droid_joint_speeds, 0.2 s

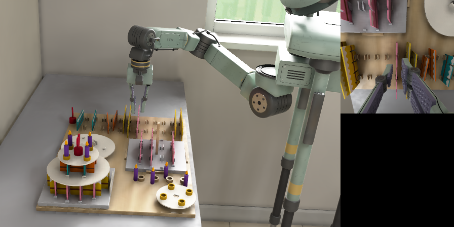R joints 43 105 -72 106 -70 102 -35, 668 99 909, 0 0 -100, 98 21 0, 18. Torso joints 544. Camera 336 1499 1570, 14 -89 -43, -98 -19 7

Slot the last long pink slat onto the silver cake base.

[0.02, -0.08, -0.09, 0.10, -0.08, -0.08, 0.03, 0.85, 0.000]
